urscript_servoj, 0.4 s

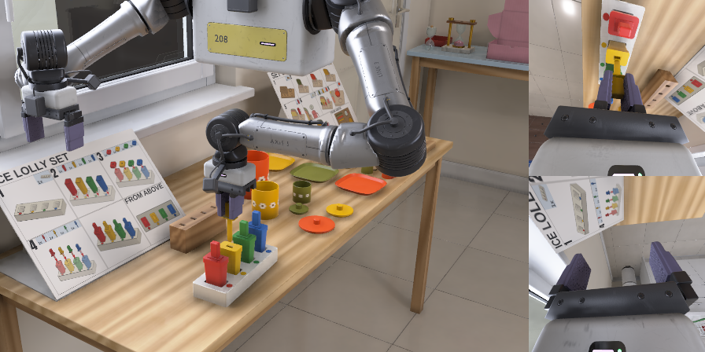R joints 52 32 -47 105 62 -115 54, 512 -188 336, 0 0 -100, 0 100 0, 94. L joints 53 36 -88 124 54 -89 -94, 339 106 180, 0 0 -100, -2 -100 0, 17. Torso joints 419. Base. Camera 1361 731 747, -82 -44 -38, -48 88 1
servoj([0.9151, 0.5651, -0.8192, 1.8318, 1.0880, -2.0103, 0.9460]) # right
rq_move(0) # right
servoj([0.9268, 0.6331, -1.5445, 2.1565, 0.9423, -1.5553, -1.6379]) # left
rq_move(209) # left
set_torso([0.419])
set_base([0.000, 0.000, 0.0000])

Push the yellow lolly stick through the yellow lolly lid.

servoj([0.8907, 0.6192, -1.5770, 2.0950, 0.8848, -1.5118, -1.6576]) # left
rq_move(255) # left
